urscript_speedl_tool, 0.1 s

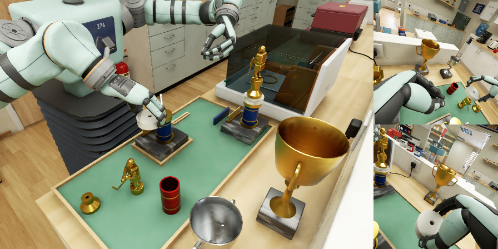R -83 286 411, 21 94 26, 86 -5 -51, 50, tips 12 8 105, 18 71 105, 3 71 105. L 48 208 576, -75 48 -45, -63 -33 71, 0, tips 12 -34 104, 18 -42 105, 3 -40 105. Camera 1351, 0 60 80, 100 1 0

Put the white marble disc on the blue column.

speedl(in_tool([0.231, -0.071, -0.003, 0.31, 0.03, -0.60]), a=5) # right
rq_move(140) # right
set_thumb([0.001, -0.022, 0.010]) # right
set_index([-0.005, 0.012, 0.001]) # right
set_middle([0.000, 0.000, 0.000]) # right
speedl(in_tool([0.000, 0.000, 0.000, 0.00, 0.00, 0.00]), a=5) # left
rq_move(255) # left
set_thumb([0.000, 0.000, 0.000]) # left
set_index([0.000, 0.000, 0.000]) # left
set_middle([0.000, 0.000, 0.000]) # left
